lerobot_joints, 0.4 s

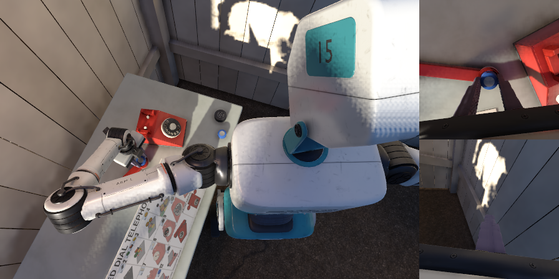R joints -20 68 7 88 129 -36 -90, 509 -454 115, 75 45 -49, 61 -75 25, 0. L joints 63 116 -101 122 -100 54 -109, 185 512 51, 0 0 -100, 89 -46 0, 38. Torso joints 394. Base. Camera -117 214 1058, 36 0 -93, -2 -100 -1
{"right_j1.pos": -20.0, "right_j2.pos": 67.6, "right_j3.pos": 6.7, "right_j4.pos": 88.2, "right_j5.pos": 128.5, "right_j6.pos": -35.7, "right_j7.pos": -89.7, "right_grip.pos": 0, "left_j1.pos": 63.2, "left_j2.pos": 115.8, "left_j3.pos": -101.0, "left_j4.pos": 122.3, "left_j5.pos": -99.8, "left_j6.pos": 54.3, "left_j7.pos": -108.9, "left_grip.pos": 30, "t1.pos": 394.2, "forward.pos": 0.0, "left.pos": 0.0, "turn_left.pos": 0.0}

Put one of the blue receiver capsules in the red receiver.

{"right_j1.pos": -20.0, "right_j2.pos": 67.7, "right_j3.pos": 6.7, "right_j4.pos": 88.3, "right_j5.pos": 128.5, "right_j6.pos": -35.7, "right_j7.pos": -89.6, "right_grip.pos": 0, "left_j1.pos": 62.9, "left_j2.pos": 114.9, "left_j3.pos": -101.9, "left_j4.pos": 121.7, "left_j5.pos": -100.5, "left_j6.pos": 53.1, "left_j7.pos": -108.3, "left_grip.pos": 0, "t1.pos": 394.2, "forward.pos": -0.1, "left.pos": 0.0, "turn_left.pos": 0.0}
